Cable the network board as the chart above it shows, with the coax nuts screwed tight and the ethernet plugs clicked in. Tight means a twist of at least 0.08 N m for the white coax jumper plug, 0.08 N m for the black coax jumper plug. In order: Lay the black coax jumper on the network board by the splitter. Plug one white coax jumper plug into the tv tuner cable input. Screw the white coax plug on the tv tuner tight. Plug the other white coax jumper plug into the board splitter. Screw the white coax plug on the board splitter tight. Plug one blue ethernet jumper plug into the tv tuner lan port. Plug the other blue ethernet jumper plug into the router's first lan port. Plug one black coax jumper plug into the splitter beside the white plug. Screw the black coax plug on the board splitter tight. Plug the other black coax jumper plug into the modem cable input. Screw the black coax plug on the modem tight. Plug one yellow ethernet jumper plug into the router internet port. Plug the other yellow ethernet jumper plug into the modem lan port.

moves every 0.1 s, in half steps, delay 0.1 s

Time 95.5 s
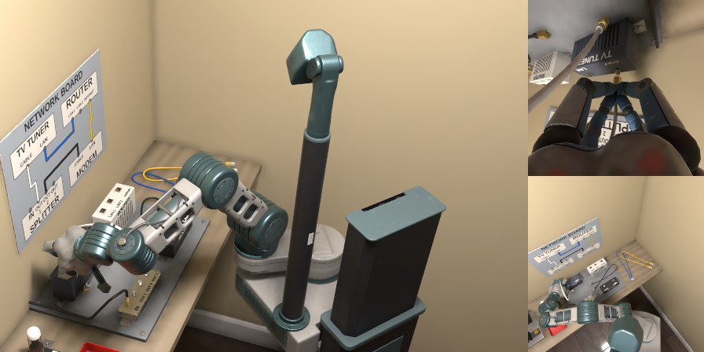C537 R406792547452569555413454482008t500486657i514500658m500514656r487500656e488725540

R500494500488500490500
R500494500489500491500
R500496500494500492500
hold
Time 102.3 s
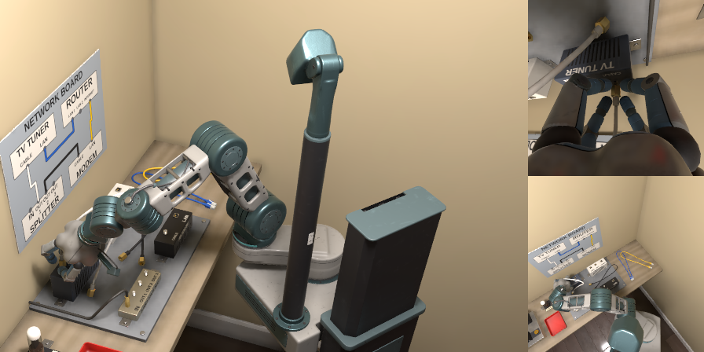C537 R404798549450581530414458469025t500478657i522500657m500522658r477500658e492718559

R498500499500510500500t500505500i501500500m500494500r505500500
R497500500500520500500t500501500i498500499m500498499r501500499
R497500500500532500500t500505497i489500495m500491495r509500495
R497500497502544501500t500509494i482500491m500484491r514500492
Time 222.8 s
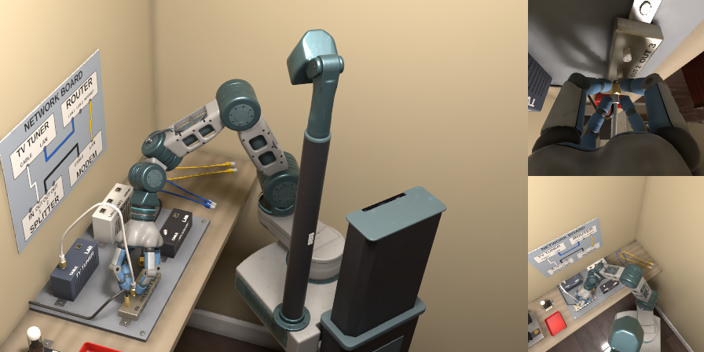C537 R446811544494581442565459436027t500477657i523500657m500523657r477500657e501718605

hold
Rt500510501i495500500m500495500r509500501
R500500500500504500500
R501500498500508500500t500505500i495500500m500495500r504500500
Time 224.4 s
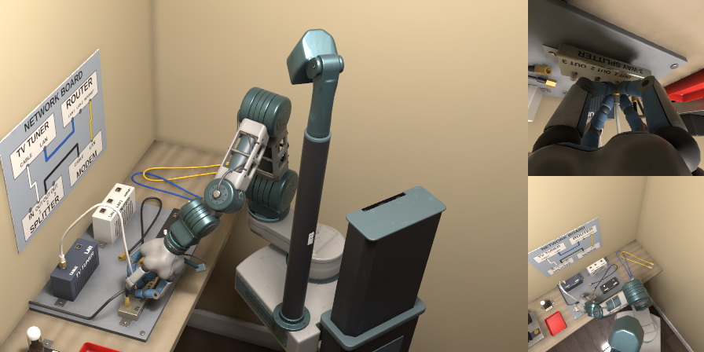C537 R446812544443582493452460422012t500485658i517500657m500516657r486500657e516713586

R497500487499596502500
R498500490499562502500
R499500494499524502500
hold
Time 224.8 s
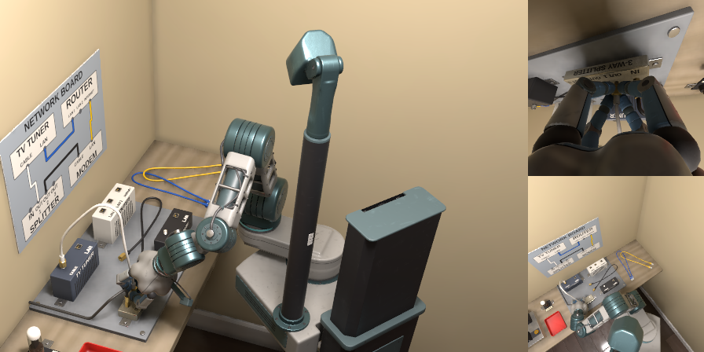C537 R446812543453581534412460475012t500485658i517500657m500516656r486500657e509718565

hold
R500498497500496500500t500508496i489500494m500490495r511500494
R500498497500492500500t500501500i501500500m500501500r501500500
R501498498499484502500t500498500i502500500m500502500r498500500
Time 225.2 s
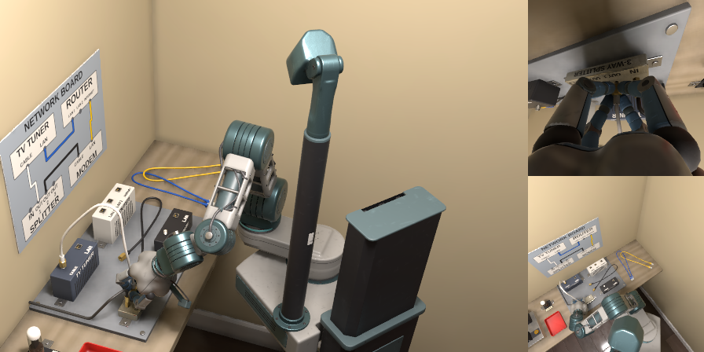C537 R446812543453581534412459476012t500485658i517500657m500516657r486500657e508719564

R501496498499470502500t500496500i504500500m500504500r496500500
R500494503500438500500t500493499i507500500m500507500r493500499
R501494508500410500500t500493499i504500500m500505500r492500499
R503496513500398500500
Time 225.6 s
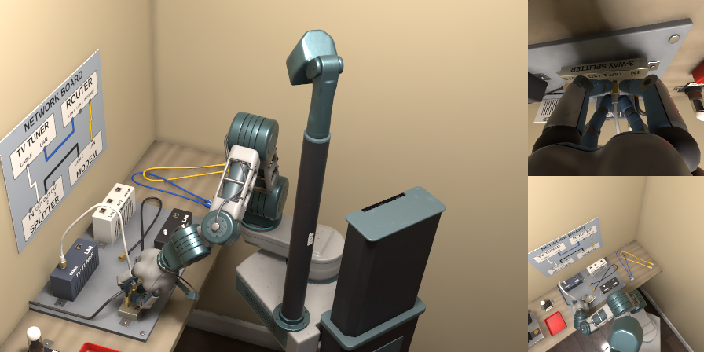C537 R446811542445581521421459454022t500479658i521500657m500520657r481500658e512716573

R502500510498394499500t500499500m500500501r498500500
R502502504500392497500t500501500
R498500506500394500500m500503502
R494498510500394500500t500501500
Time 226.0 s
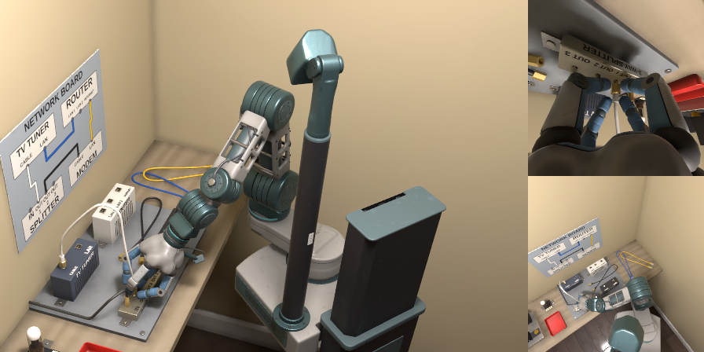C537 R447811543447582477475459412027t500476657i523500657m500522657r476500657e519712597

R490498509498394499500
R488502508498394499500
R488506508497400500500
R492506506498436499500
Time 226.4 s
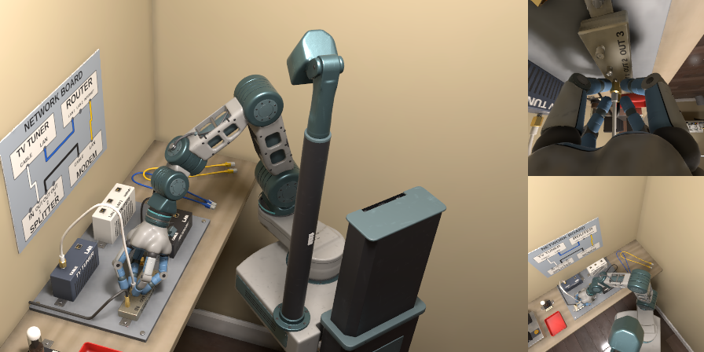C537 R446811543478582447544459420027t500477657i523500657m500523658r477500657e510715604

R496506505498476499500
R502502501
R502500501500500500500
Rt500505500i495500500m500494499r505500500
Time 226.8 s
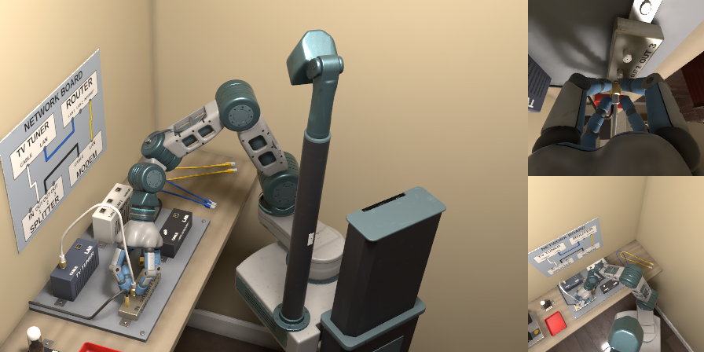C537 R446811544494581441565459436027t500477657i523500657m500523658r477500657e501719605

R500502500501502498500i490500500r510500500
R500500500500506500500t500505500i496500500m500494500r504500500
R500500500500508500500t500499500i495500500m500496500r505500500
R501500498500510500500t500499500i500500499m500496500r504500500
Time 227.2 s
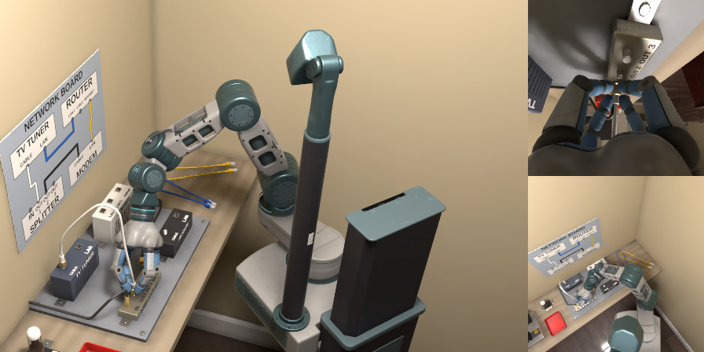C537 R446812544494581442564459435019t500481657i518500658m500519657r482500657e502719605

R501500498500520500500t500506497i491500496m500493496r508500496
R504500498500536500500t500512495i484500492m500486492r515500492
R507500498500564500500t500512495i482500491m500485491r516500491
R509500495501588498500t500511495i481500490m500484491r516500491
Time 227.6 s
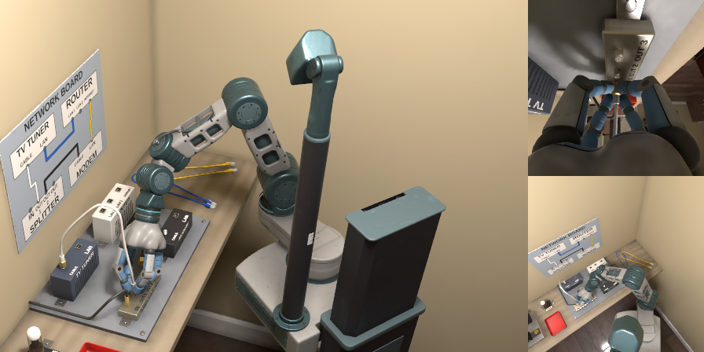C537 R446812544484581444552458425014t500483657i517500657m500515657r485500657e507716605

R511502493501600498500t500512494i479500489m500482490r519500489
R509502492501602498500t500513493i477500487m500481488r521500487
R508502491500602500500t500514492i477500486m500480487r522500486
R505500491500604500500m500480488
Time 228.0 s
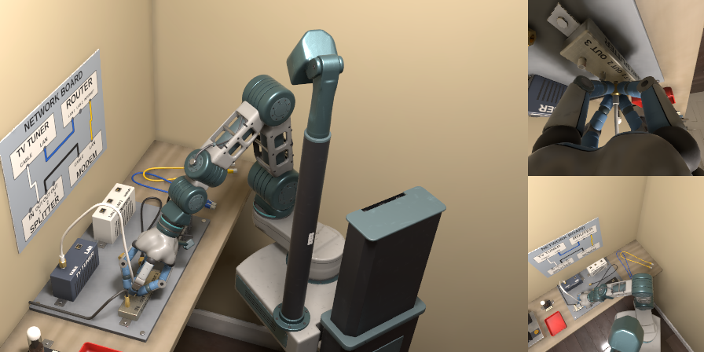C537 R446812544452581467492459409012t500483657i516500657m500515656r486500657e519712600

R503500490500604500500
R502500488502604501500
R499500489502604501500
R499500489500598500500e461536384
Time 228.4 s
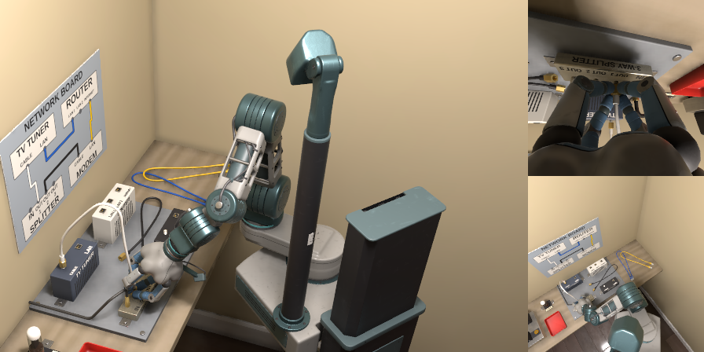C537 R446812543442581509432459439012t500484656i516500657m500514656r486500656e514713580

R501500493500562500500e474528429
hold
hold
R503500497500500500500t500512494i478501487m500483490r519501489
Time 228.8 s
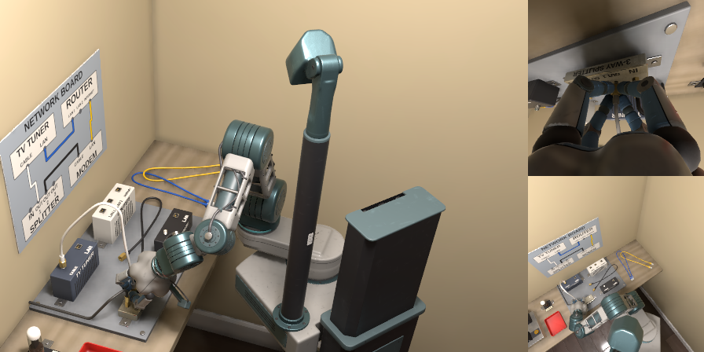C537 R446812543453581534412459476012t500484656i516500657m500514656r486500656e508718564

Rt500510495i482501490m500486492r515501491
R501498498500496500500t500503498i494500497m500495497r505500497
R501498498500492500500t500499500i501500500m500501500r499500500
R503498500500484500500t500497500i503500500m500503500r497500500
R504496501501470498500t500497500i504500500m500504500r496500500
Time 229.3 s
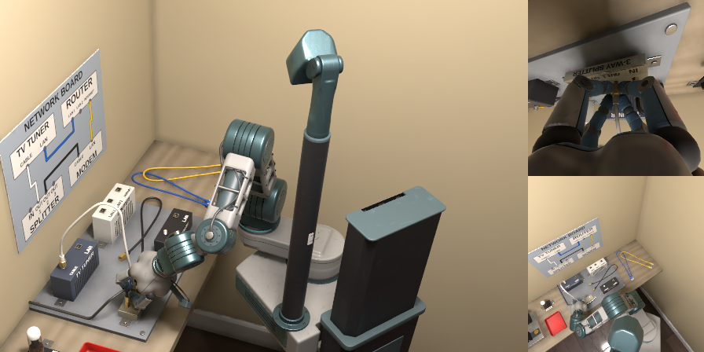C537 R446812543451581533413458474014t500482657i517500657m500515656r485500657e509718565

R503494505501438498500
R502494510500410500500t500499500
R503496513498398499500i502500500m500502500r498500500
R502500510500394497500
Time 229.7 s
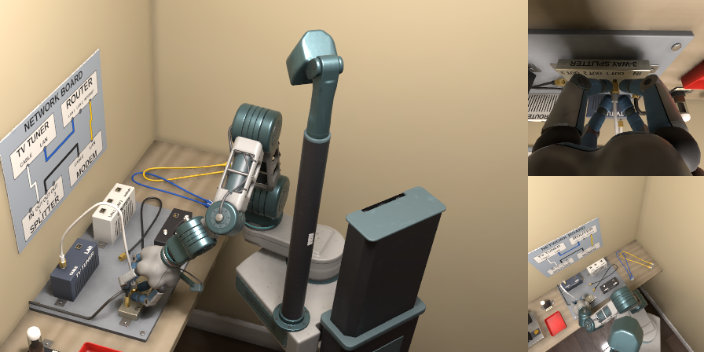C537 R446811542444581516426459447020t500479657i520500657m500519656r481500657e514714579

R499502507500394497500
R495500509498394499500i501500500m500502501r499500500
R492496509497394500500t500499500m500502501r499500500
R491496508497394500500t500498501i501500500m500502501r498500500
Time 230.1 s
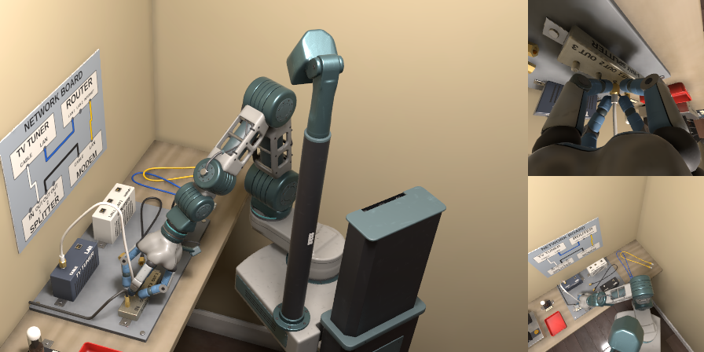C537 R447811543452582468492460409022t500479657i522500657m500520656r479500657e520711600

R488502508498394499500m500502501
R488508508498400499500
R492508506498436499500
R497504503498476499500
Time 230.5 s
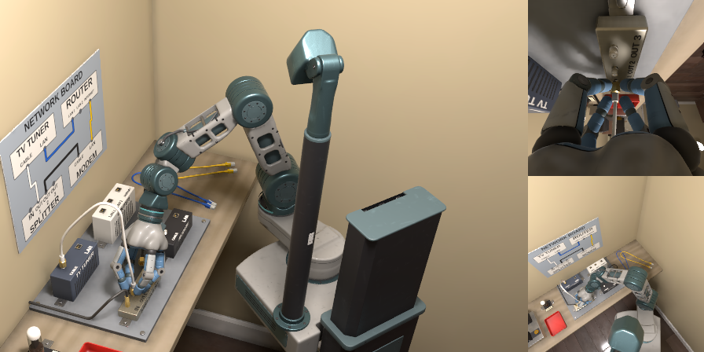C537 R446811544488581443557459429026t500477657i523500657m500522657r477500657e505717604

hold
R500502500500500500500
hold
Rt500505500i495500500m500495500r505500500
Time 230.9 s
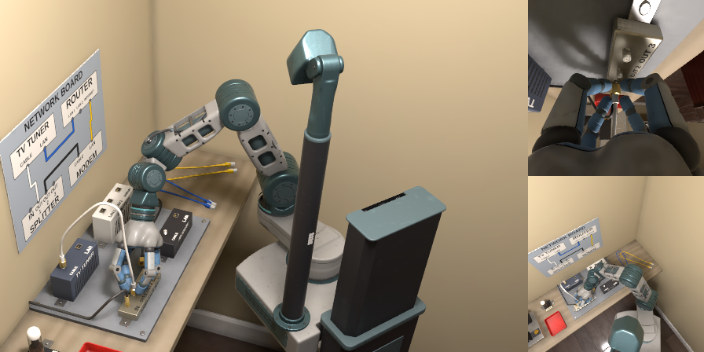C537 R446812544494581442565459436026t500477657i523500657m500522657r477500657e501718605

R500500500500502500500r509500500
R500500500500504500500t500505500i495500500m500495500r504500500
R503500500500508500500t500505500i495500500m500495500r504500500
R503500500500510500500t500503499i496500499m500497499r503500499
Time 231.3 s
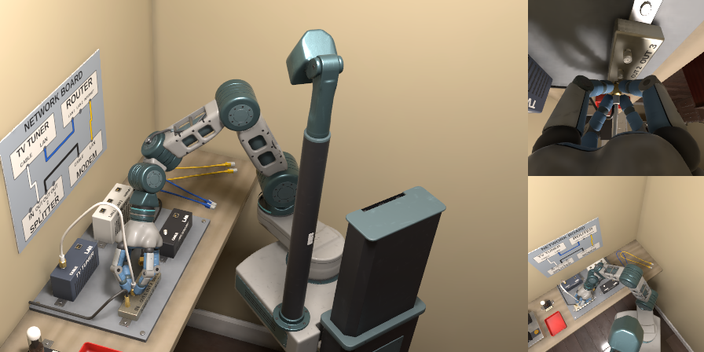C537 R445812544493581442564459435018t500481658i519500658m500519657r483500657e501718605

R503500500500520500500t500508495i488500493m500488493r512500494
R504500498500536500500t500514492i480500488m500480488r520500489
R507500495500564500500t500515491i477500486m500478486r522500487
R509500495501588498500i478500487m500479488r520500488
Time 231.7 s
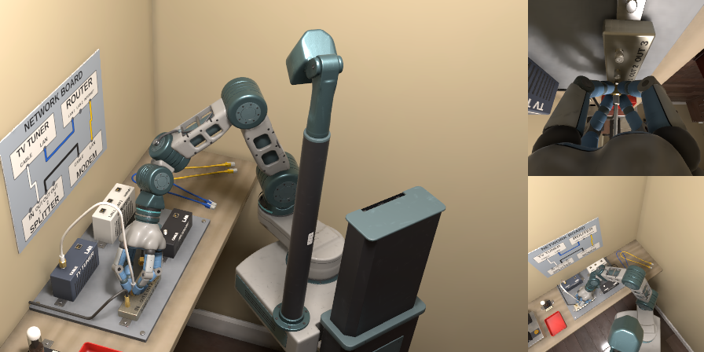C537 R446812544484581444552459426013t500483657i516500657m500515657r485500656e506716604

R511500493501600498500
R509500492501602498500
R508500491500602500500
R506498490500604500500e486510423
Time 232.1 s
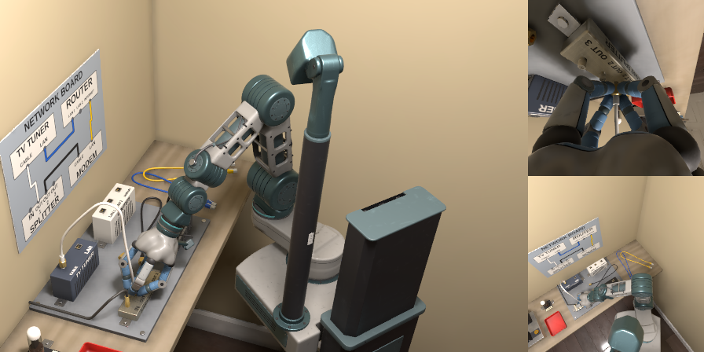C537 R446812544452582467492459409012t500484656i516500657m500515656r486500656e519711600

R503498490500604500500e472518399
R502498488499604502500
R499498489500604500500
R499498489500598500500
